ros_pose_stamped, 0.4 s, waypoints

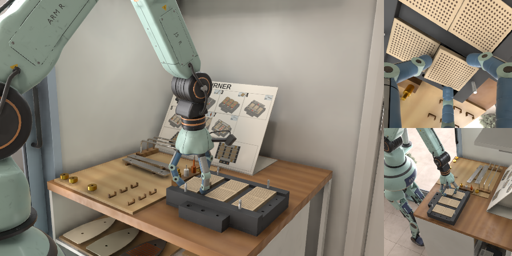R 443 -71 55, 11 0 -99, -99 -2 -11, 58, tips 0 -34 146, 33 19 146, -33 19 146. Base. Camera -246 -577 405, 77 59 -24, 61 -79 2
pose: {position: {x: 0.4432, y: -0.0715, z: 0.0553}, orientation: {x: -0.713, y: 0.699, z: -0.038, w: 0.037}}
gripper: {position: 0.0577}
thumb: {thumb_x: 0.0000, thumb_y: -0.0344, thumb_z: 0.1462}
index: {index_x: 0.0333, index_y: 0.0191, index_z: 0.1462}
middle: {middle_x: -0.0326, middle_y: 0.0188, middle_z: 0.1463}
base: {forward: 0.0000, left: 0.0000, turn_left: 0.000}

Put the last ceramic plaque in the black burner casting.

pose: {position: {x: 0.4436, y: -0.0712, z: 0.0518}, orientation: {x: -0.713, y: 0.700, z: -0.034, w: 0.035}}
gripper: {position: 0.0604}
thumb: {thumb_x: 0.0000, thumb_y: -0.0370, thumb_z: 0.1459}
index: {index_x: 0.0355, index_y: 0.0207, index_z: 0.1463}
middle: {middle_x: -0.0348, middle_y: 0.0204, middle_z: 0.1464}
base: {forward: 0.0001, left: 0.0000, turn_left: 0.000}
